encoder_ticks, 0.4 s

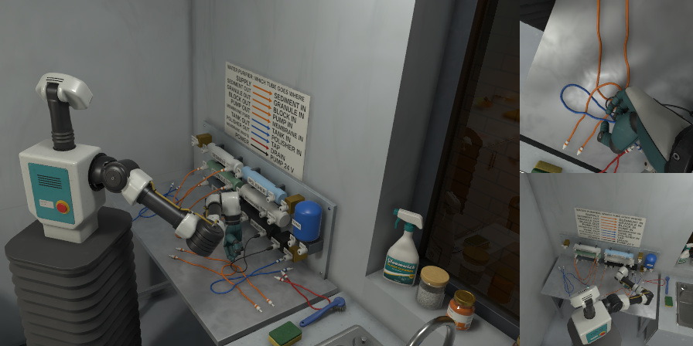R joints -16 61 111 51 -106 -25, 209 -519 896, -65 -55 -52, 35 39 -85, 5, tips 18 32 107, 18 62 108, 7 43 74, -10 40 66, -21 39 60. Torso joints 397. Base. Camera -1180 -917 1970, 88 20 -44, 25 -97 5
1871,2741,3309,2632,846,1763,5,18,32,107,18,62,108,7,43,74,-10,40,66,-21,39,60,397,0,0,2048

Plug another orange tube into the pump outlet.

1810,2819,3259,2767,865,1443,5,18,32,106,18,62,108,7,43,74,-10,41,66,-22,39,60,397,0,0,2048
